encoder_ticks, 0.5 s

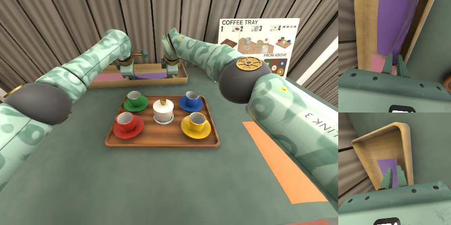R joints 120 -6 -107 24 -108 72 -77, 844 -69 48, 53 0 -85, -85 -1 -53, 13. L joints 109 5 -65 36 79 -90 -34, 839 127 49, 50 0 -87, -87 -2 -50, 13. Torso joints 97. Base. Head -6 46. Camera 272 -8 344, 69 -7 -72, -10 -100 0
3411,1981,830,2319,819,2869,1167,13,3292,2099,1313,2461,2951,1029,1665,13,97,0,0,2048,1983,2570

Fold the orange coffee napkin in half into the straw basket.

3540,2052,802,2469,878,3067,1125,37,3357,2144,1324,2582,3144,779,1821,36,97,0,0,2048,1984,2570
